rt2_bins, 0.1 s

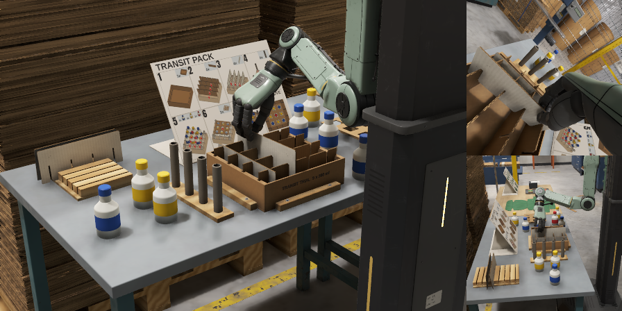R 411 74 123, 18 7 -98, -11 99 5, 0, tips 20 47 148, 31 65 149, 8 64 150, -13 52 68. Base. Camera -997 991 780, 78 -48 -39, -53 -85 -2

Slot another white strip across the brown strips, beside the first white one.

0 128 128 122 128 128 128 255 128 128 128 128 128 128 128 128 128 128 128 128 128 128 128
